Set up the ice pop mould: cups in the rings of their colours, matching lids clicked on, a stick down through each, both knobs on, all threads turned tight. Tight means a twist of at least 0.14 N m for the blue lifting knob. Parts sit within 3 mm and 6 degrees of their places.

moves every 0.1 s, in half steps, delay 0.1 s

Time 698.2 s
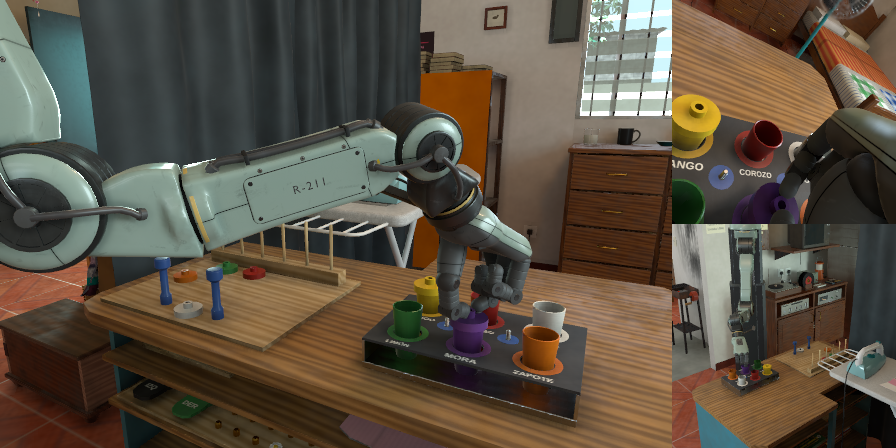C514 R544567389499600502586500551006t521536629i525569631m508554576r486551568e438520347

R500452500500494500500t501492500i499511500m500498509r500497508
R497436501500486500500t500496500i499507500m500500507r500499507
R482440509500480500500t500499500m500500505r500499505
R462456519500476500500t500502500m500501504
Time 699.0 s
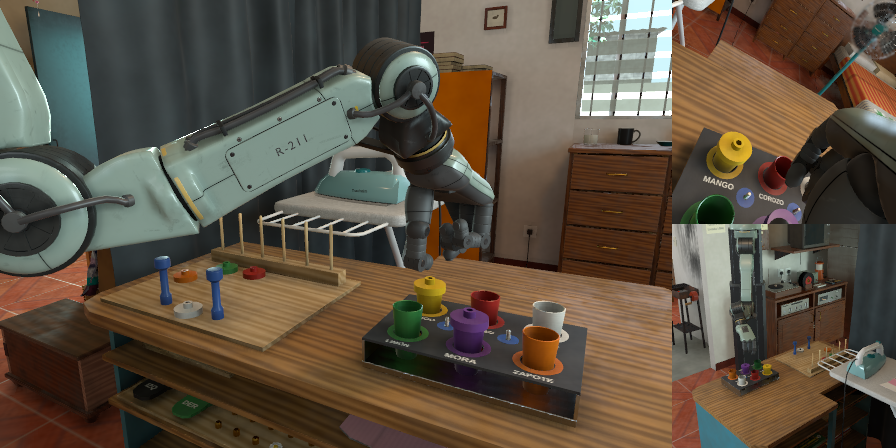C514 R531552395500600502572499570020t522529629i523583631m508553589r486548579e434521347

R388518554500468500500
R388516554502468501500
R386516554501466503500r500500501
R386518554501466503500
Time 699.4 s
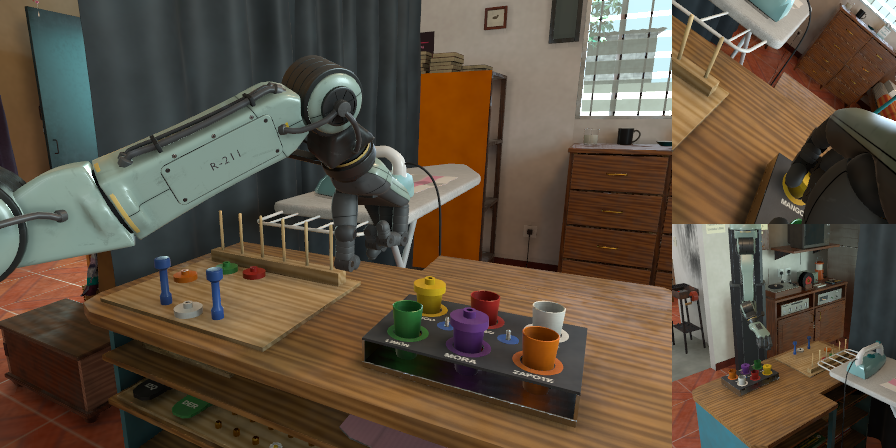C514 R506555407501600502553498585020t522529629i523583631m508553589r486548579e419524344

R388518554502468501500
R388516554502468501500
R386516554502466501500
R386516554504466501500
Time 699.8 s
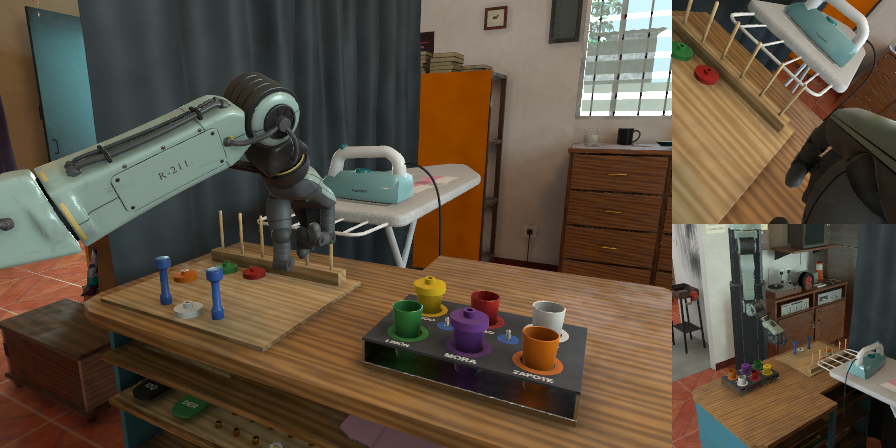C514 R481558418500600502530498595019t522530629i523583631m508553589r486548580e409525340

R386516554501468503500
R388516554501468503500
R390516553502468501500
R395518550502470501500
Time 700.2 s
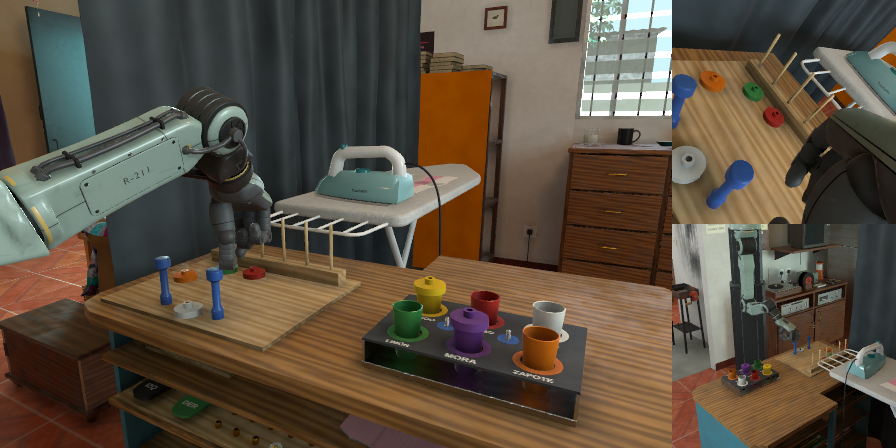C514 R456561430500600502506498600019t522530629i523583631m508553589r486548580e405525335

R411522543503472503500
R430530534503474503500
R460548521502478501500
R482562509502480501500
